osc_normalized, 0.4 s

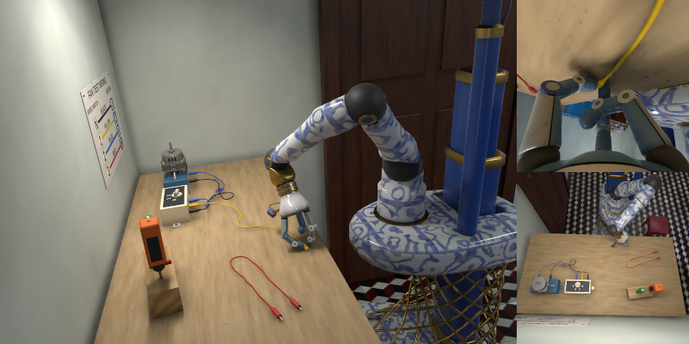R 382 88 12, -18 49 -85, -97 -23 7, 11, tips 0 -18 138, -18 -10 95, 1 2 142. Base. Camera 613 1056 664, -11 -91 -39, -98 16 -10

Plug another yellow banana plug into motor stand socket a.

[0.005, -0.017, 0.218, 0.000, 0.000, 0.000, 0.82, 0.000, 0.000, 0.000, 0.000, 0.000, 0.000, 0.000, 0.000, 0.000, 0.000, 0.000, 0.000]
